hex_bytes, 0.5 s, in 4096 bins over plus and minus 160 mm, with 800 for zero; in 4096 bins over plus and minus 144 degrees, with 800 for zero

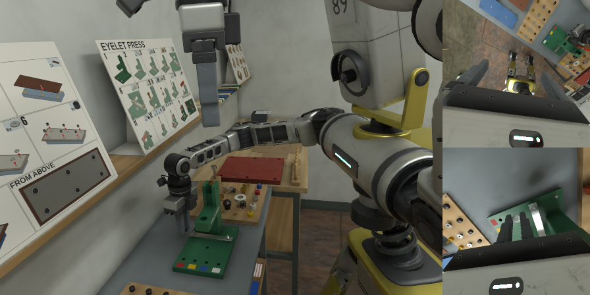R -157 526 722, -3 100 -4, 44 5 90, 17. L -21 81 382, 0 100 0, -4 0 100, 110. Base. Camera 1429, -3 35 94, 100 8 0

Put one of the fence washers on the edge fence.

7B78C68DE7DB7D877AFFF800800800800800800000800800800
